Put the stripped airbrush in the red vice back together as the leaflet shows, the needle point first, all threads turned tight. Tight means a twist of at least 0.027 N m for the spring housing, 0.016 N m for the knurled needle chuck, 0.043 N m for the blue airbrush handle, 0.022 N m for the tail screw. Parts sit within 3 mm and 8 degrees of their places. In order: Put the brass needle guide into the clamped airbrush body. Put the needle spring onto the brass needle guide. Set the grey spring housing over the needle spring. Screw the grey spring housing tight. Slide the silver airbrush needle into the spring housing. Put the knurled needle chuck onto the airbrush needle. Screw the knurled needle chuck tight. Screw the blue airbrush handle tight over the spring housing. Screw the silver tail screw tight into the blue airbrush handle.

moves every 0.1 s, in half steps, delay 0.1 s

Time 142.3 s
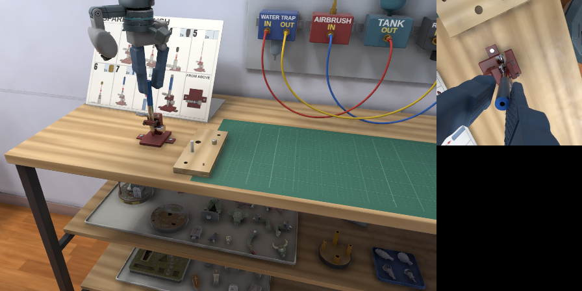C529 R458569433500600500420500440020e433430377

R498496499
hold
R497486498
R498472496
R502450497
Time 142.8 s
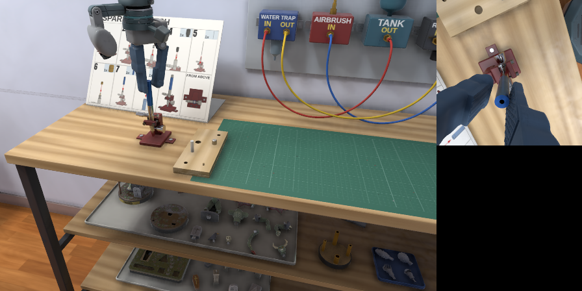C529 R457566433500600500420500440020e433428377

R512428497
R532440494496504505500
R561484488490508513500
R584526487487512518494
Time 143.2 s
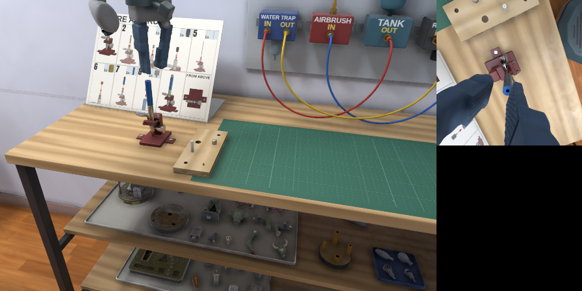C529 R464556432496600497419495442020e436425373

R592544487486512520500
R589546485488512518500
R586548484491512518500
R585548484491510518500
